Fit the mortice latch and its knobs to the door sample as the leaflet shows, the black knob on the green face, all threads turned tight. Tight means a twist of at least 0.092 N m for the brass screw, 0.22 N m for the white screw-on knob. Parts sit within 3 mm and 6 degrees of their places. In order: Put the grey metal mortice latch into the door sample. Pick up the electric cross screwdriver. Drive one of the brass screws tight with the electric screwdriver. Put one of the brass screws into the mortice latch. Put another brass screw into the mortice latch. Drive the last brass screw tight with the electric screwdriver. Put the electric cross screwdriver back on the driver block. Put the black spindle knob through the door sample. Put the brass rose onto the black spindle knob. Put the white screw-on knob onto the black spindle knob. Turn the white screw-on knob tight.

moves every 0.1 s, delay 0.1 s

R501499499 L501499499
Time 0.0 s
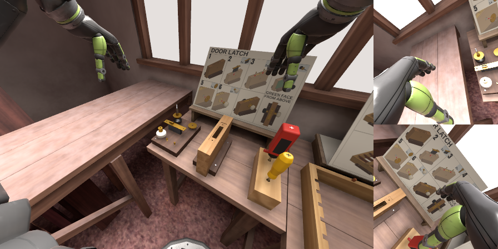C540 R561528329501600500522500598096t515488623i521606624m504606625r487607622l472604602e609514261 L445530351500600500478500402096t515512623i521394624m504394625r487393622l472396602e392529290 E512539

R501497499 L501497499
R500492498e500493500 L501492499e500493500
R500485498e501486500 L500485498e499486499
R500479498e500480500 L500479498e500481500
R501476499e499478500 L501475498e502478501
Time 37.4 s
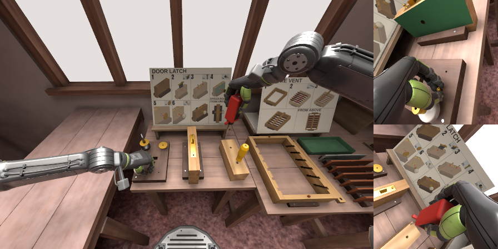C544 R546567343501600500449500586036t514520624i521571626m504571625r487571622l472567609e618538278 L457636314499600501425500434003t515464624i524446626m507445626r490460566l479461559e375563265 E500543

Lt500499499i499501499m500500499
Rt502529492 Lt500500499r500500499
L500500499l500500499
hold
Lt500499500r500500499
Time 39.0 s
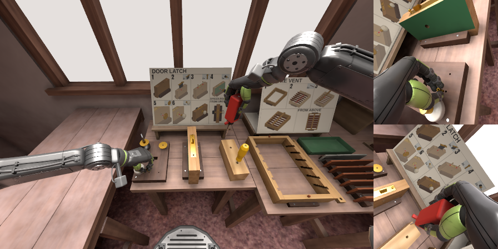C544 R546567343501600500449500586036t515520625i521571626m504571625r487571622l472567609e618538278 L457631314499600501425500434003t515464624i523447625m507445625r490460565l479461558e374561264 E500543

L508478499
L517469501499502501500
L526464502499505502500
Re499499501 L533462503499508503500e518481533
L537463503499510503500e525477538
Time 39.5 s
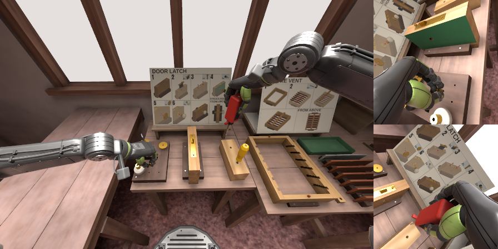C544 R546567343501600500449500586036t515520625i521571626m504571625r487571622l472567609e618538279 L463621315498600500423499436003t515464624i523447625m507445625r490460565l479461558e377557270 E500543

L540467504499509502500
L543472504499507501500
L546478505500506501500
L549483506500504500500
L549489506e543490531
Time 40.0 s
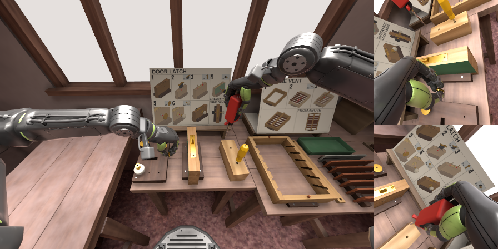C544 R546568343501600500449500586036t515520625i521571626m504571625r487571622l472567609e618538278 L487603318493600499414494450003t515464624i523447625m507445625r490460565l479461558e394548291 E500543

L545495506
L534502504
L522507503
L510511502
L502512500
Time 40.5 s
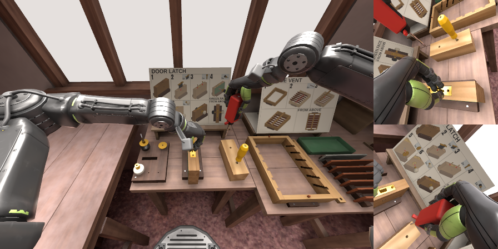C544 R546568343500600500449500586036t515520625i521571626m504571625r487571622l472567609e617538278 L508602321493600499413493451003t515464624i523447625m507445625r490460565l479461558e413545303 E500543

L500508499
L500503499
L499501499
hold
hold
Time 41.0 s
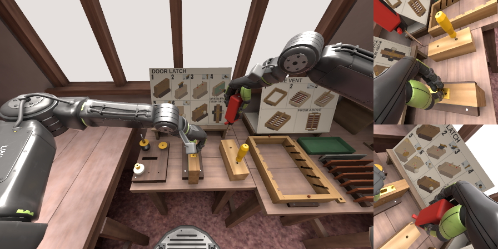C544 R546568343501600500449500586036t515520625i521571626m504571625r487571622l472567609e618538278 L510606321494600499413494451003t515464624i523447625m507445625r490460565l479461558e415548304 E500543

hold
hold
hold
L498499498
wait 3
L498499499500506500500
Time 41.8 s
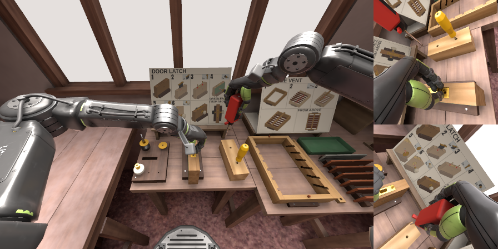C544 R546568343501600500449500586036t515520625i521571626m504571625r487571622l472567609e618538278 L509606321494600499413494451003t515464624i523447625m507445625r490460565l479461558e414548304 E500543

L497500498500512500500
L497500498501513500500
L498500499501511500500
L498500499500507500500
L499499498500503500500
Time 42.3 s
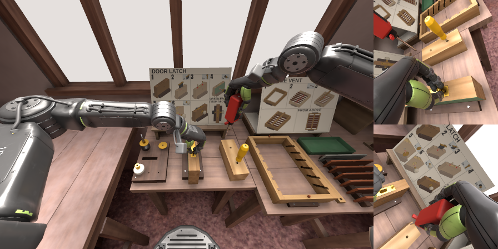C544 R546568343501600500449500586036t515520625i521571626m504571625r487571622l472567609e618538278 L509606321493600501406494468003t515464624i523447625m507445625r490460565l479461558e413549303 E500543

hold
hold
L499499499
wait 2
L499499500
L499500500
L500501499
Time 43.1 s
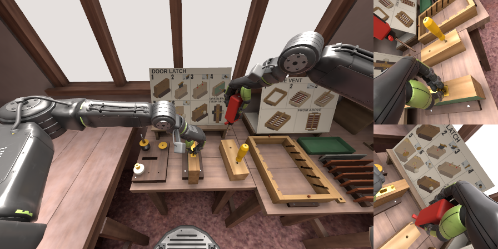C544 R546568343501600500449500586036t515520625i521571626m504571625r487571622l472567609e618538278 L509606321493600501405494469003t515464624i523447625m507445625r490460565l479461558e413549303 E500543

L499502499
hold
L499500499
hold
hold
hold
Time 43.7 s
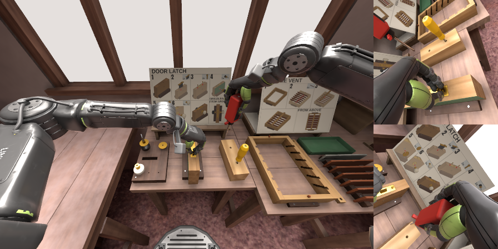C544 R546568343501600500449500586036t515520625i521571626m504571625r487571622l472567609e618538278 L509607321493600501405494469003t515464624i523447625m507445625r490460565l479461558e413550304 E500543

L499501499
L499502499
L499503499
L499502499
L499501499
hold
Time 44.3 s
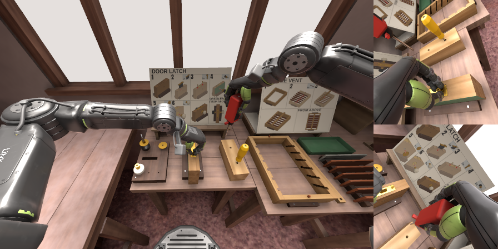C544 R546568343501600500449500586036t515520625i521571626m504571625r487571622l472567609e618538278 L509609321493600501405494469003t515464624i523447625m507445625r490460565l479461558e413551304 E500543

hold
hold
L499500499
L499502499
L499503499
hold
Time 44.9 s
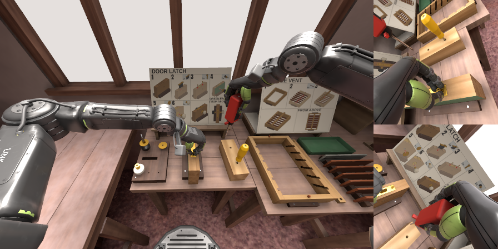C544 R546568343501600500449500586036t515520625i521571626m504571625r487571622l472567609e618538278 L509610321493600501405494469003t515464624i523447625m507445625r490460565l479461558e413551304 E500543

L499500499
hold
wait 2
Rt503538487i499479493m500490497r501494498
Rt504540485i499477492 Lt499500500i500501500
Rt504542484i500475492m501487496l500497500 Lt500502500i500498500m500498500
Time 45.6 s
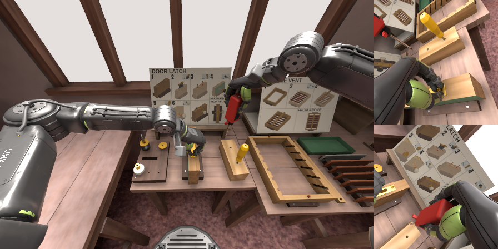C544 R546568343501600500449500586036t515520625i520571626m504571625r487571621l472567609e618538278 L509610321493600501405494469003t515464624i523447625m507445625r490460565l479461558e413552304 E500543

Ri500475492m501487496 Lt500505500i500495500m500495500
Lt500506500i501489500m500493500
Lt500503500i500491500m500494500r500500501l500500501
Li500495500
Lm500498501
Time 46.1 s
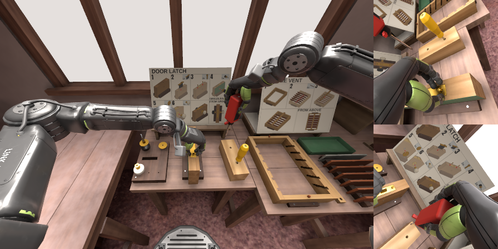C544 R546568343501600500449500586035t516520625i521571626m504571625r488570621l472564609e618538278 L509610321493600501405494469017t514470624i524437625m507438625r490460565l479461559e413552304 E500543

L498494498i500501500r500500501e501495500
L498484498e499490499
L492480500500498496500e487492493
L480485502499495491500
L470489504499492486500
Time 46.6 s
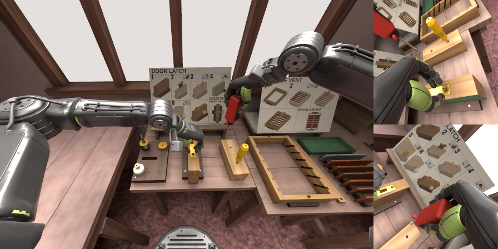C544 R546567343500600500449500586035t516520625i521571626m504571625r488570621l472564609e617538278 L506604321497600501406498467017t515469624i524437625m507437626r490460566l479461559e411548302 E500543

L465495504500491484500
R493497500500502500500t502542484e497494503 L465502505500491484500
R485495501500506500500 L467506506499492484500
R475492503500510500500 L470515507499493486500
R465491504499513500500 L476528508499494490500
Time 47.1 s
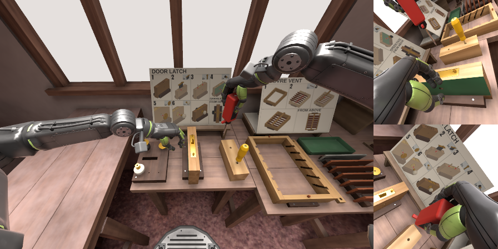C544 R541567344500600500455500589035t516520625i521571626m504571625r488570621l472564609e616536280 L490605325527596501416524452017t515469624i524437625m507437626r490460566l479461559e388557285 E500543

R459489506499515500500 L483536510500496495500
R458488506500516499500 L490539510500499498500
R459489506500517500500e457477522 L495535507
R459488505500517500500 L498526504
R463491504500515500500 L499515502
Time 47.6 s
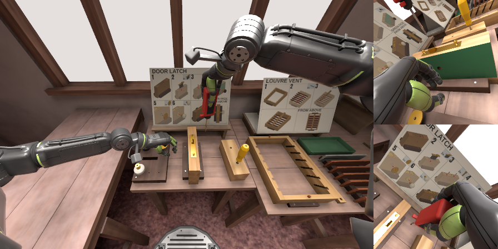C544 R519562347500600499484501599035t516520625i521571626m504571625r488570621l472564609e597526293 L484624330534594502420530448017t515469624i524437625m507437626r490460566l479461559e384567279 E500543

R471497503500512500500
R482504501500507500500
R493509499501503501500
R501510499
R503505499500500500500
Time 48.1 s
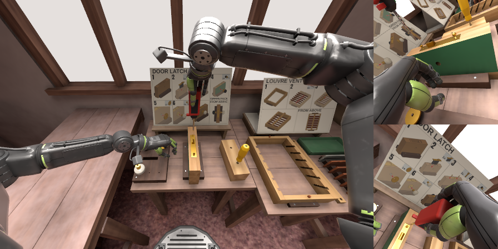C544 R508563349500600499499501600035t516520625i521571626m504571625r488570621l472564609e582522299 L483627331534594502420530448017t515469624i524437625m507437626r490460566l479461559e386569279 E500543

hold
R500498498
hold
Rt501542484r501495499
R501498499
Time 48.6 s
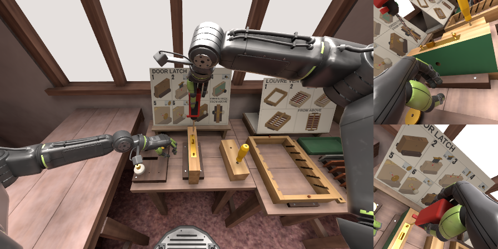C544 R508565349500600499499501600035t516520625i521571626m504571625r488570621l472564609e582523300 L483627331534594502420530448017t515469624i524437625m507437626r490460566l479461559e385569279 E500543

hold
hold
R502498499 L503499499
hold
R502498498
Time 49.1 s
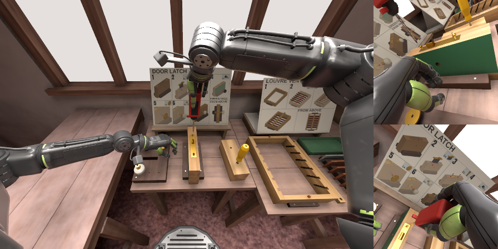C544 R508565349500600499499501600035t515520625i521570626m504571626r488571622l472564609e582523300 L484627331534594502420530449017t515469624i524437625m507437626r490460566l479461559e385569280 E500543

hold
hold
R499499496
R498500494
R498502494
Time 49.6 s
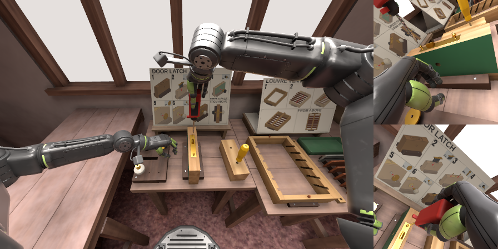C544 R507565348500600499499501600035t515520625i521570626m504571626r488571622l472564609e582523300 L484627331534594502420530448017t515469624i524437625m507437626r490460566l479461559e385569280 E500543

R499503497
R500503498
R501502498
R501501498
R501500499
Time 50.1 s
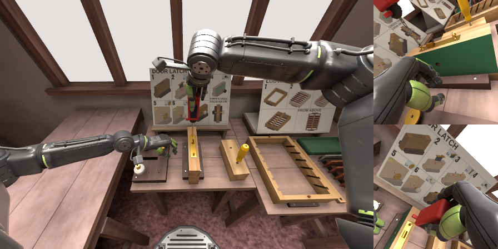C544 R507567347500600499499501600035t515520625i521570626m504571626r488571622l472564609e582524300 L484627331534594502420530448017t515469624i524437625m507437626r490460566l479461559e386569280 E500543

hold
hold
hold
hold
R501500498
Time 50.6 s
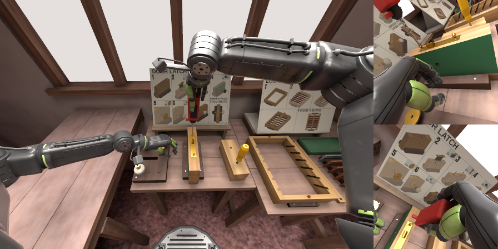C544 R507568347500600499499501600035t515520625i521570626m504571626r488571622l472564609e582524300 L484627331534594502420530448017t515469624i524437625m507437626r490460566l479461559e386569280 E500543

R501502497
R501503498e500500500
R501504499
R501505499
hold
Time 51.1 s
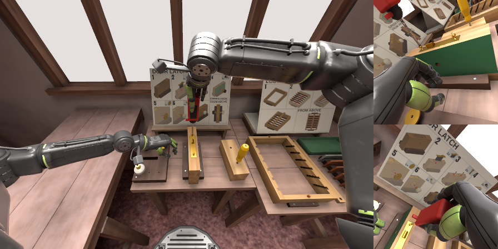C544 R506568347500600500499500600035t515520625i521570626m504571626r488571622l472564609e582524301 L484627331534594502420530448017t515469624i524437625m507437626r490460566l479461559e386569280 E500543

R502505499
hold
hold
R502505498
hold
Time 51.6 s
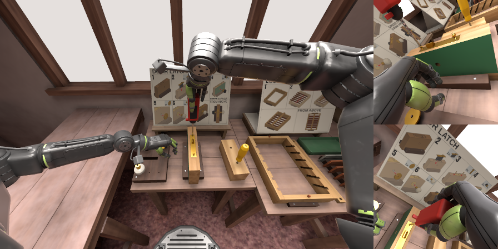C544 R507568347500600500499500600035t515520625i521570626m504571626r488571622l472564609e582524301 L484627331534594502420530448017t515469624i524437625m507437626r490460566l479461559e386570280 E500543

R501505499
R501505499
hold
R502505499t503542484r500495499
R502505499
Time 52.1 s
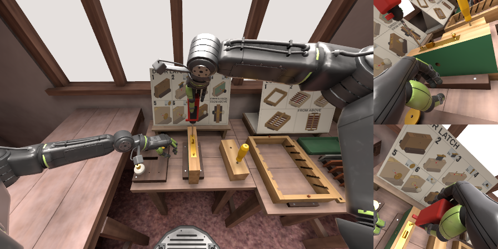C544 R506569347500600500499500600035t515520625i521570626m504571625r488571622l472564609e582524301 L484627331534594502420530448017t515469624i524437625m507437626r490460566l479461559e386570280 E500543

hold
R502505498 L501499499
hold
R502505499
hold
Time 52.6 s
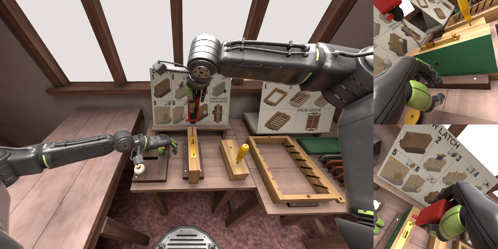C544 R507569347500600500499500600035t515520625i521570626m504571626r487571622l472564609e582524301 L484627331534594502420530448017t515469624i524437625m507437626r490460566l479461559e386570280 E500543

R502506499
hold
hold
hold
hold
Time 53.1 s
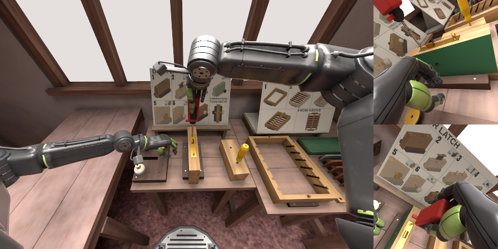C544 R507569347500600500499500600035t515520625i521570626m504571625r487571622l472564609e582525301 L484627331534594502420530448017t515469624i524437625m507437626r490460566l479461559e386570280 E500543

R501506499
hold
R502505498
hold
hold
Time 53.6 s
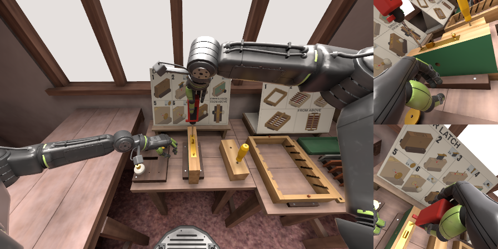C544 R506570347500600500499500600035t515520625i521570626m504571625r487571622l472564609e582525301 L484627331534594502420530448017t515469624i524437625m507437626r490460566l479461559e386570280 E500543

hold
hold
hold
hold
hold
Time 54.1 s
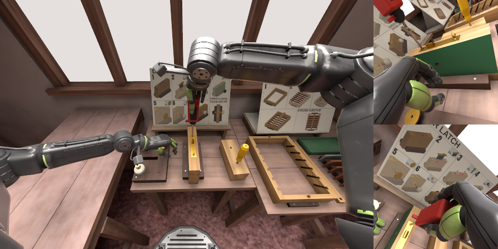C544 R506570347500600500499500600035t514520624i521570626m504571626r487571622l472564609e582525301 L484627331534594502420530448017t515469624i524437625m507437626r490460566l479461559e386569280 E500543

Rt505542483m500486495
hold
Rt510543484i499477493
Rt514543484i499479493
Rt517544484
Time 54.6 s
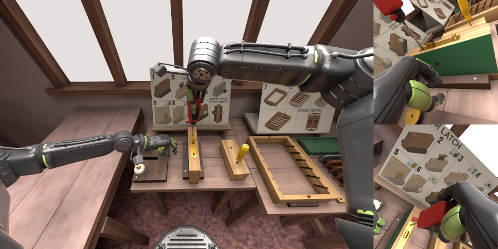C544 R506570347500600500497500600035t506519624i521567625m504572625r487574622l472564609e582525301 L484627331534594502420530448017t515469624i524437625m507437626r490460566l479461559e386569280 E500543

hold
Rt520544483i498481493
hold
Rt522545483r500492498
R503503499499502500500
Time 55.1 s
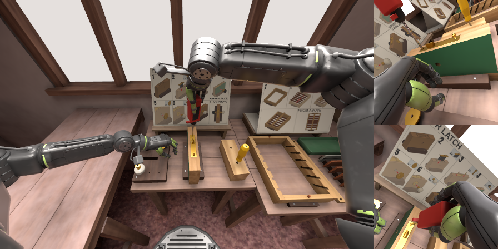C544 R506570347500600500496500600035t505519624i521567625m505572625r488574622l472564609e582525301 L484627331534594502420530448017t515469624i524437625m507437626r490460566l479461559e386569280 E500543

R503502499499497500500t523545482
R503501498499491500500
R503500498500488500500t523546481r500493499
R502498498500487500500
R502497498500487500500t518545482i499478493e509503497
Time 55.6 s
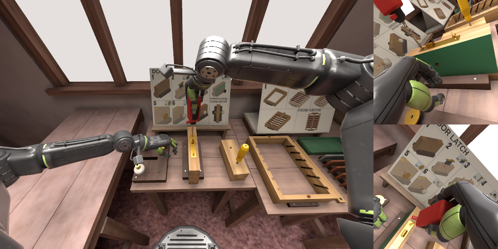C544 R507570347500600499479501598036t513519624i521569625m504572625r487572622l472564609e585527300 L484627331534594502420530448017t515469624i524437625m507437626r490460566l479461559e385569280 E500543

R501495498500488501500
R501494497500491500500t512544482i499475492r501495499
R500492497501493500500t509543482
R500490497501494501500t507542483i499473491
R500488498500496501500
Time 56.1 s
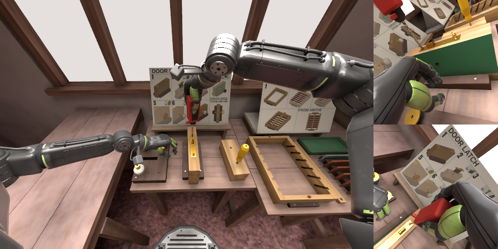C544 R507569346500600499458501591035t522521625i521572626m504570625r487568621l472564609e590529298 L484627331534594502420530448017t515469624i524437625m507437626r490460566l479461559e385569279 E500543

R500488498t498542483i500474492m501487496r501495499
R500488497501500500500
R500490497500500500500
hold
hold
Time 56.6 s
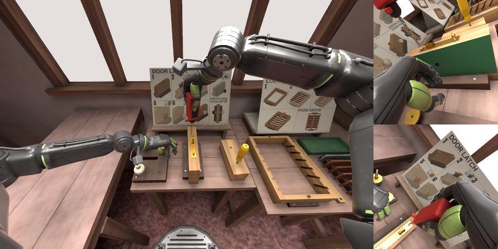C544 R507566346499600499455500589035t521521625i522572626m504570626r487568622l472564609e591529299 L484627331534594502420530449017t515469624i524437625m507437626r490460566l479461559e385569280 E500543

hold
hold
hold
R501498497t500542483r500494498
hold
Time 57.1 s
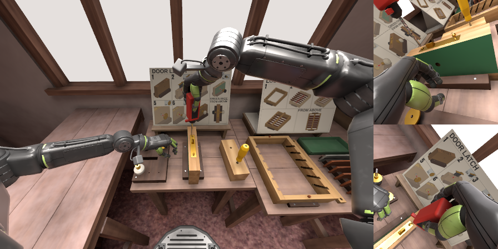C544 R507567346500600499455501589035t521521625i522572626m505570626r487568622l472564609e590529298 L484627331534594502420530448017t515469624i524437625m507437626r490460566l479461559e385569280 E500543

hold
R501497499
R501490498
R501483496500501500500
R501482488500506500500t501542483i498474491r501495499
